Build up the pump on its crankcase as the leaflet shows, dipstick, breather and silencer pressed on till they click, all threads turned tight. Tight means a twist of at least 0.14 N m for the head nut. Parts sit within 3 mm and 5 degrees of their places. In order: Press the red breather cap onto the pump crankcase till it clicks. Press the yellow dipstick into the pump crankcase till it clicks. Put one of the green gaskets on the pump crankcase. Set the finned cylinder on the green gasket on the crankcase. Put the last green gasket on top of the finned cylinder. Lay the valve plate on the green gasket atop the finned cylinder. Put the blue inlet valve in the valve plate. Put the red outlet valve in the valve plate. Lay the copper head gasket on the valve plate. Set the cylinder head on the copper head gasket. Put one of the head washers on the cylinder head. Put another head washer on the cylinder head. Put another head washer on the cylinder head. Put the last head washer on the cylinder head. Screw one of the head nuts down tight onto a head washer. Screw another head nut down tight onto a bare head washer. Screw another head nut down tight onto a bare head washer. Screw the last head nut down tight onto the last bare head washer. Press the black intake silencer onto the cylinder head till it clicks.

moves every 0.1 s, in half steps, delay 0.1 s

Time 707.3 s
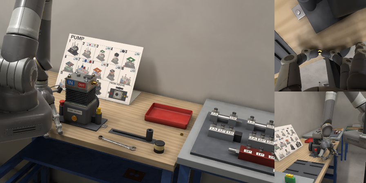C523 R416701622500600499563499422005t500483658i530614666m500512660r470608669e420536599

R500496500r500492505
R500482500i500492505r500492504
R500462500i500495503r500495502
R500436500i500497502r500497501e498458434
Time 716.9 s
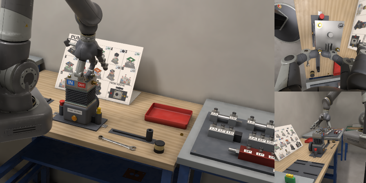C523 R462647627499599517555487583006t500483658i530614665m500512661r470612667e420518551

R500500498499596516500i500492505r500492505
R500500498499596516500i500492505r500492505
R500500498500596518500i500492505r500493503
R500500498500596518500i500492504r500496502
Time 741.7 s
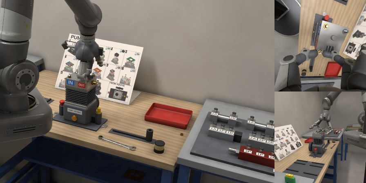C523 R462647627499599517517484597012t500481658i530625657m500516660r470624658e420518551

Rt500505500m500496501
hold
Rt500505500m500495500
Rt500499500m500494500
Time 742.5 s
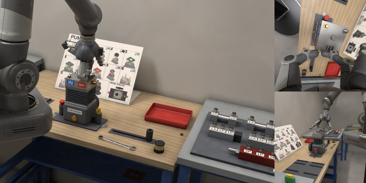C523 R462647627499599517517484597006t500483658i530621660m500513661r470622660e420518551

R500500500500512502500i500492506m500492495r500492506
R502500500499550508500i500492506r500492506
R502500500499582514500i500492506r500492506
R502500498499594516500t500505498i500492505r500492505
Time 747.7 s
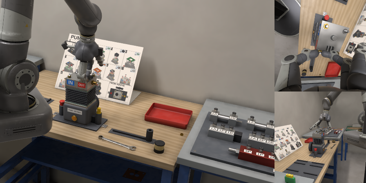C523 R462648627499599517518484597006t500483658i530619662m500513660r470622659e420518551

R502500500499548508500i500494505r500492506
R502500500499582514500i500494504m500492496r500492506
R502500498499594516500i500496502r500492506
R500500498499596516500i500497502r500492505
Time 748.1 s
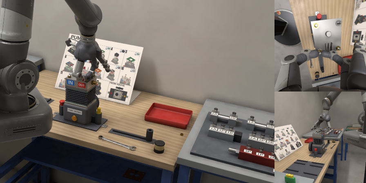C523 R462648627499599516565488575006t500484658i530610669m500513660r470612667e420518551

R500500498499596516500i500493504r500492505
R500500496500598518500i500492505r500492505
R500500496500598518500i500495503r500492505
R500500496497596516500i500496502r500492504
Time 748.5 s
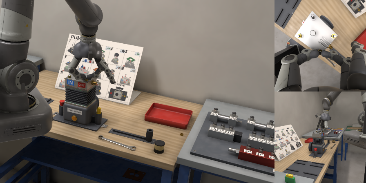C523 R462648627498599517599500511005t500484658i530603673m500513660r470603673e420518551

R498500496497596516500
R498502498499596516500
R498502498499596516500i500497501r500497501
R498500498499596516500
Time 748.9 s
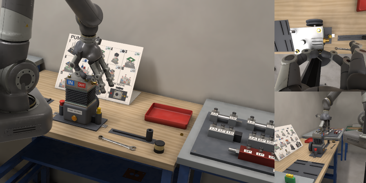C523 R462648627498599517580511441005t500484658i530599674m500513660r470596676e420518551

R496500498500596518500i500497501
R496502498500596518500i500496501
R496502498497596516500
R496500500497596516500
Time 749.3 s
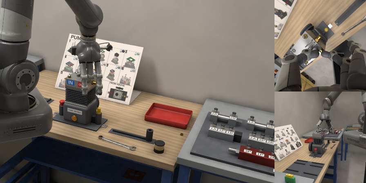C523 R462648626498599517518517403004t500485657i530594676m500512660r470595676e420518551

R498502500499578514500
R500502500501538506500
hold
R502502500500500500500t500504499
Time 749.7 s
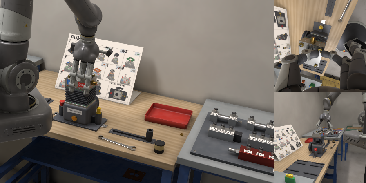C523 R461648627498598517482517403004t500485657i530594676m500512660r470595676e420518550

hold
R502502500500498500500t500502499m500496498
R502502500500496500500t500500499m500499500
R502502500500476496500t500498500m500501500
R502502500501440490500t500497500m500503500
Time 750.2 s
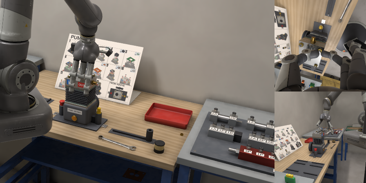C523 R462648627498599517489517402004t500484657i530594676m500512660r470595676e420518550

R502502500501412486500m500503500
R500500500501404484500t500498500
R500498502503404484500i500510495m500502500r500510495
R502498500503404484500t500499501i500516491r500519489
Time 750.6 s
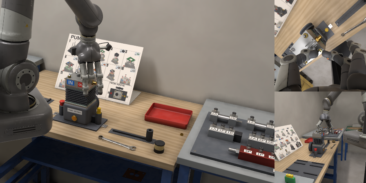C523 R462648627498599517556515419010t500482657i530596675m500515660r470597675e420518551

R502500500501404484500i500521488r500520488
R500500502501404484500i500516490m500501500r500518488
R500500502501406484500i500510493r500511492
R500500500503406484500i500509493r500507494
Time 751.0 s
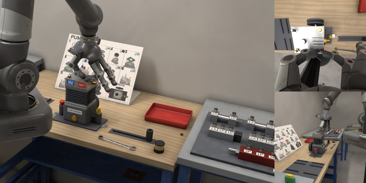C523 R462648627498599516597505478012t500481658i530617663m500516660r470621661e421518551

R500500500503404484500
R500500500501404484500
R500500502501404484500r500502499
R500500502501406484500i500501499
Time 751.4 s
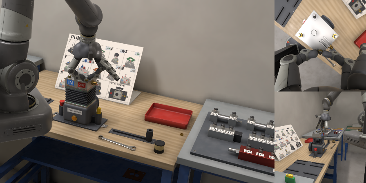C523 R462648627498599516587493549012t500481658i530624658m500516660r470625657e421518551

R500498500503404484500
R498498500503404484500
R498500500501406484500
R500500500501430488500r500502498
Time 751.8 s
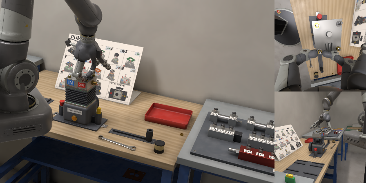C523 R462648627499599517531484594012t500481658i530624657m500516660r470623659e420518551

R500500500499468494500
hold
hold
Rt500501500r500502498
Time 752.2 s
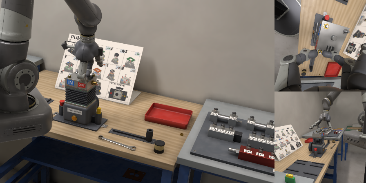C523 R462648627499599516517484597012t500481658i530624657m500516660r470623659e420518551

Rt500505500m500496500
hold
Rt500505500m500495500
Rt500499500m500495501
Rt500500499m500499500
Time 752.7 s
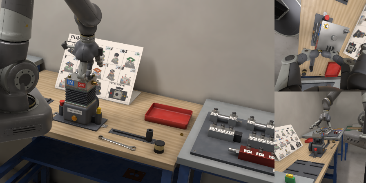C523 R462647627499599516517484597005t500484659i530624657m500513660r470622660e420518551

Rt500502498i500498502m500498498r500502498
Rt500505497i500493506m500496496r500498501
Rt500505497i500493506m500494496r500494505
Ri500492506r500493506
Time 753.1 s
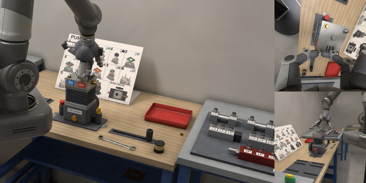C523 R462648627499599516517484597004t500484658i530620661m500511659r470618663e420518551

Rt500506497i500492506m500494498r500494504
Ri500492506r500495503
Ri500492505r500495503
Ri500492505r500493504
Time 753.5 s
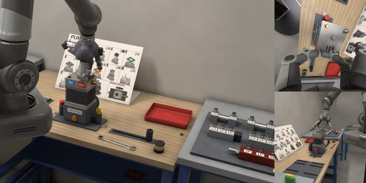C523 R462647627499599516517484597004t500484658i530611668m500511659r470610669e420518551

Ri500492505r500492505
R500502500500526504500i500492505r500493504
R502502500501566512500i500493504r500495503
R502502500499590516500i500496502
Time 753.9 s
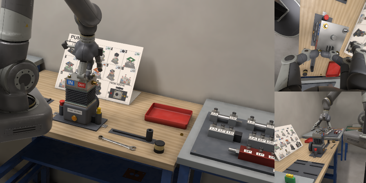C523 R462647627499599517532485594004t500484658i530601674m500511659r470601674e420518551

R502502498497596516500r500498501
R502502498497596516500i500498500m500495498r500499500
R502502496499598516500i500498501
R502504496499598516500i500497501r500499500
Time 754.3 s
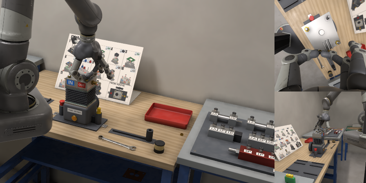C523 R462647628499599516587493549003t500485658i530597675m500511659r470599675e420518551

R500504496500598518500r500497501
R500504496500598518500r500497501
R500504496499596516500t500504498m500495499
R498504496499596516500t500501500i500505498m500497499r500503498
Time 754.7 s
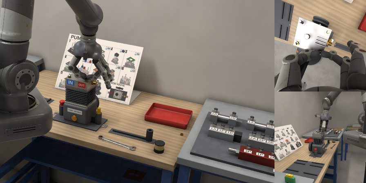C523 R462647627498599516597506477001t500487657i530595676m500511659r470596676e420518551

R498504498497598516500i500508496r500507496
R498504498498598518500i500509495r500509496
R500502498499596516500i500507496r500507496
R500502498499598516500
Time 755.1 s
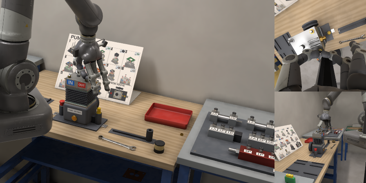C523 R462648627498599517555515418001t500486657i530603672m500511659r470604672e420518551

R500502500499598516500r500501499
R500504500499594516500r500501500
R500504498499564512500t500502499m500497498r500500501
R502504498499526506500t500501500m500497499
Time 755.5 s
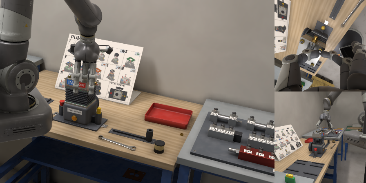C523 R461648627498598517488517402001t500486657i530605671m500510659r470606670e420518550

Rr500501500
Ri500502499r500501499
Rm500498499
R502504498500498500500t500501500i500501500m500499500
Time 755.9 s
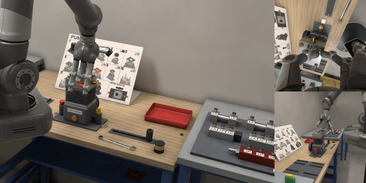C523 R461648627498599517482516403001t500486657i530607670m500510659r470606671e420518551

R502504498500492498500t500499500i500499501m500501500r500500501
R502504498499464494500t500498500i500498501m500502500
R502502498501428488500t500496500m500504500
R502502498501408484500r500500499
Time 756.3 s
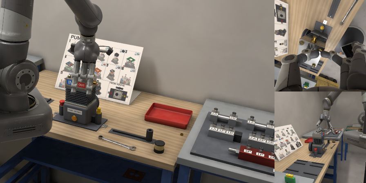C523 R462648627498599517511517402004t500484657i530605671m500512658r470607671e420518551

R500502500501404484500r500502498
R500500502501404484500m500502501
R502500502503404484500m500502501r500502499
R502500500503404484500r500504497
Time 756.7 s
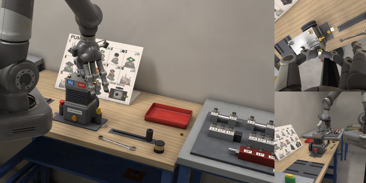C523 R462648627498599517576512436008t500482657i530605671m500513658r470603673e420518551

R500500500501404484500m500502501
R500500502501404484500m500501500r500503498
R500500502501404484500
R500500500501406484500
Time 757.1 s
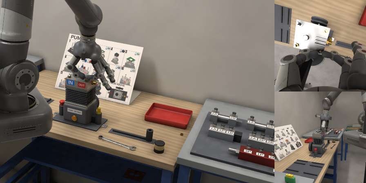C523 R462648627499599516600501504010t500482657i530605671m500515659r470603673e421518551

R500500500501406484500r500505497
R500500500501404484500i500509494m500501501r500507495
R500500502501404484500t500500501i500514491r500514490
R500500502503404484500i500514490m500501501
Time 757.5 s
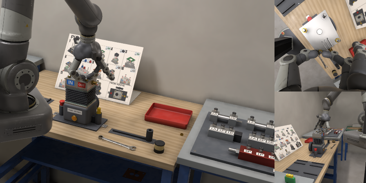C523 R462648627499599516571489569011t500482657i530613666m500515659r470609670e421518551

R498500500503404484500i500510492m500501501
R498500498501412486500r500505496
R500500500499446490500r500505496
R502500500500482496500i500505496r500505496
